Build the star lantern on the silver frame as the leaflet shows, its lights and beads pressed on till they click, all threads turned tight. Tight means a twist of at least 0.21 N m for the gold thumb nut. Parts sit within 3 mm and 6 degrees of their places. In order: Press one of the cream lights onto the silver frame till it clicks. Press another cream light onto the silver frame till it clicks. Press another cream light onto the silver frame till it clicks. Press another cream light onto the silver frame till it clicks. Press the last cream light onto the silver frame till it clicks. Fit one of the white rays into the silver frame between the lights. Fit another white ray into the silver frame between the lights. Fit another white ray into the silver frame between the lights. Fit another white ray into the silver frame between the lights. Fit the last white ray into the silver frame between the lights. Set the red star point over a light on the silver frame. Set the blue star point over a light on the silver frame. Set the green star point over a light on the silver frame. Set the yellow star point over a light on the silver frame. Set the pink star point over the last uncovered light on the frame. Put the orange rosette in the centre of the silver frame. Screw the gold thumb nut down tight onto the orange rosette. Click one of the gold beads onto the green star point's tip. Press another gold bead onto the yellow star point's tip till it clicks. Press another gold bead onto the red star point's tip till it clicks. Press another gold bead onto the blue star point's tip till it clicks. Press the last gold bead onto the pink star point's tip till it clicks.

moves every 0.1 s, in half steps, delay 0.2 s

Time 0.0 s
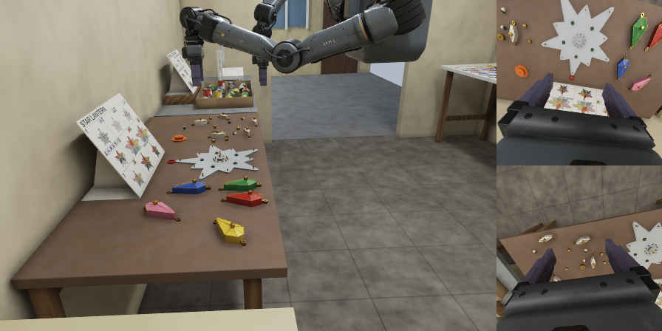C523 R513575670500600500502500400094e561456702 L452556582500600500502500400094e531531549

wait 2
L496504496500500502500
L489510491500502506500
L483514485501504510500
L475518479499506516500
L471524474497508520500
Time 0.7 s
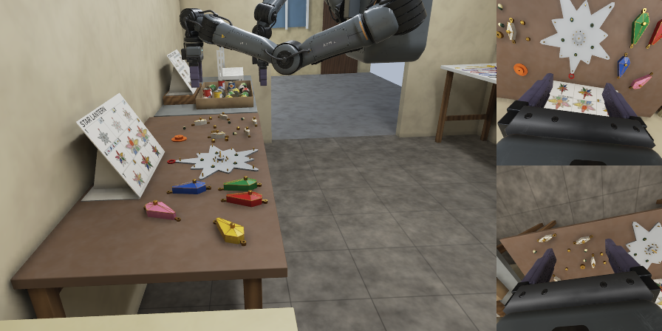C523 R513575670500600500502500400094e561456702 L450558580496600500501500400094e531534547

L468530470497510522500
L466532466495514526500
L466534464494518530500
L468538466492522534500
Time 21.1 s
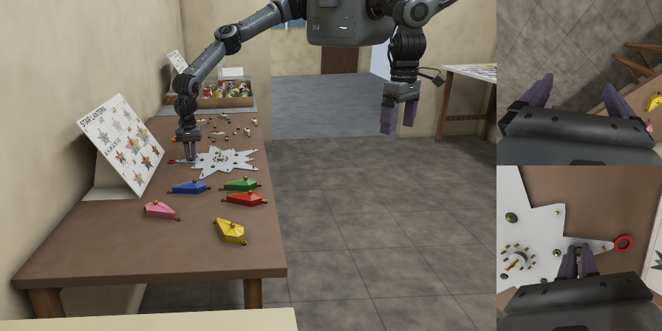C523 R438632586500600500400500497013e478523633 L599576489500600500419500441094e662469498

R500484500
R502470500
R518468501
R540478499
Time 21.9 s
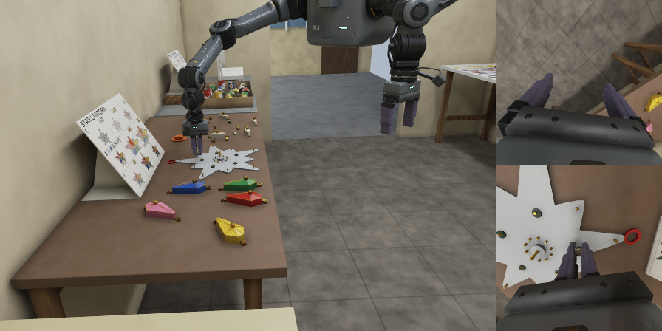C523 R446627586500600500400500497013e473519642 L599576489500600500419500441094e662469498

hold
hold
hold
hold
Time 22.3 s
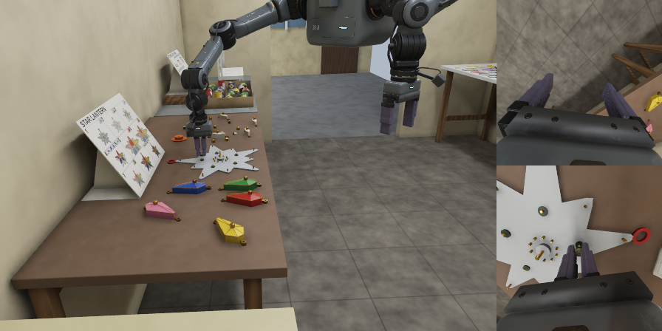C523 R448628586500600500400500497013e472519644 L599576489500600500419500441094e662469498

hold
R500500498
R500502498
R500510498
R500516500
R500516500
R498514500
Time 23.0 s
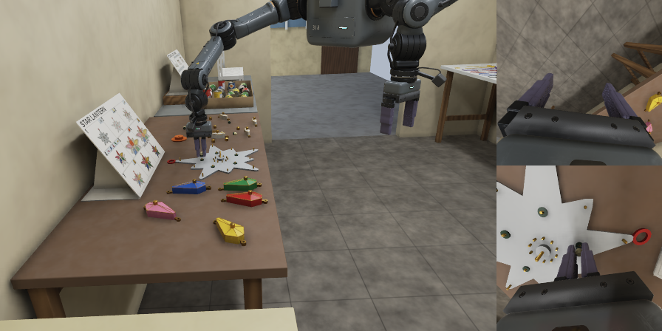C523 R448629586500600500400500498013e473521642 L599576489500600500419500441094e662469498

R500514500
R500514500
R500514500
R500514500
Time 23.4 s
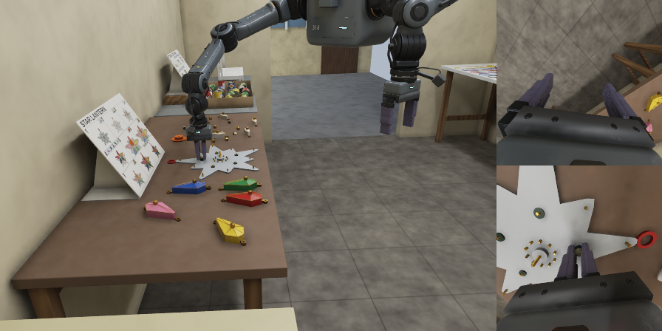C523 R448632585500600500400500497013e474522641 L599576490500600500419500441094e662469498

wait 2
R500510500
R500506500
R500502500
R500496500
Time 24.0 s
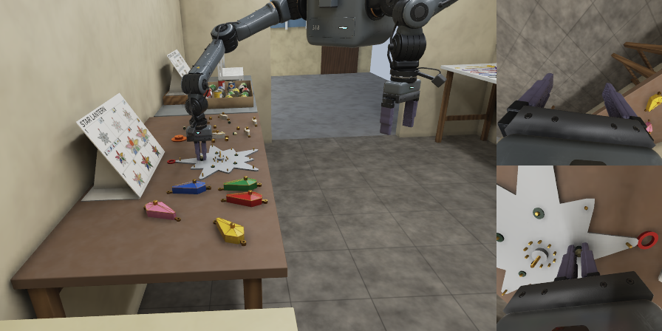C523 R448632585500600500400500497013e474522641 L599577490500600500419500441094e662469498

R500492500
R500492500
hold
hold
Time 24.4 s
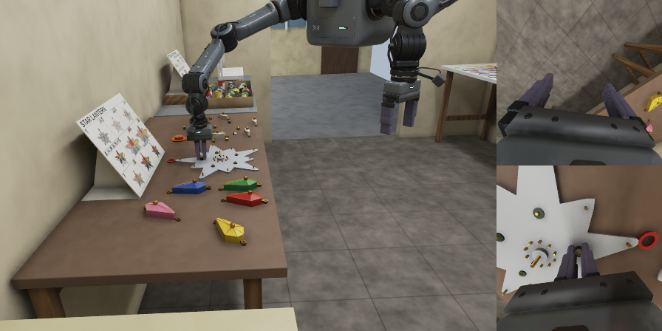C523 R448631585500600500400500497013e474522642 L599576489500600500419500441094e662469498

hold
hold
R500498500
hold
hold
R500504500
R500508500500500500515
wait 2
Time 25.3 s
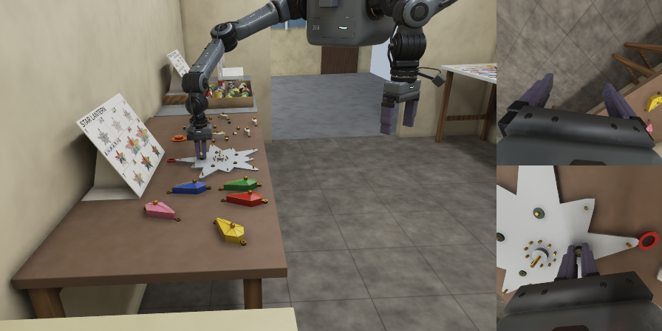C523 R448632585500600500400500497013e474522641 L599576489500600500419500441094e662469498

hold
hold
hold
hold
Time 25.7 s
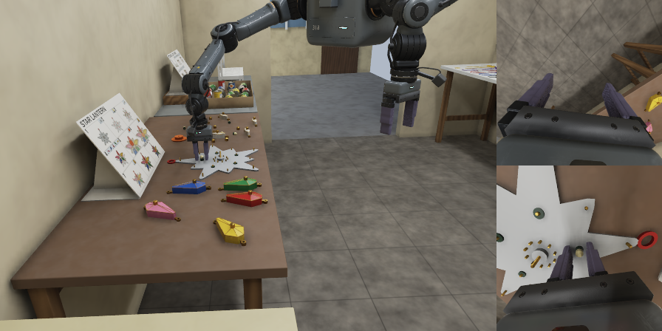C523 R448632585500600500400500497028e474522641 L599576489500600500419500441094e662469498

hold
R500488500
R500472502
R499450508500504500500
R503436518500512500500
R506446547502532498500e475466564
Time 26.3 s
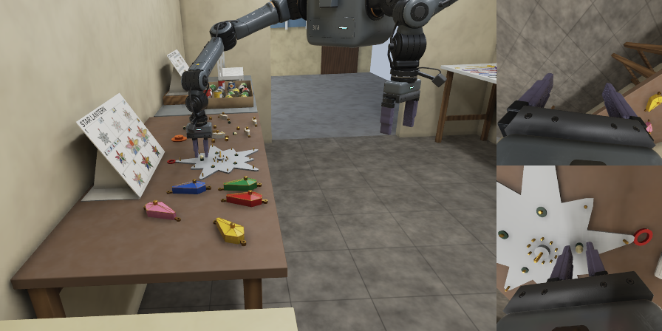C523 R448628586500600500400500498028e473520643 L599576489500600500419500441094e662469498

R512466577502550498500
R516486602502564498500
R519496614504574498500
R519500618504576496500
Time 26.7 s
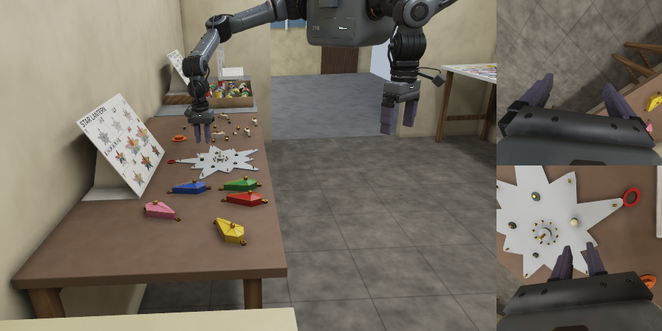C523 R451617602500600501406500534028e467514664 L599576489500600500419500441094e662469498

R519502618502576496500
R517502618502576496500
R519502618502576496500
R517500618502576496500
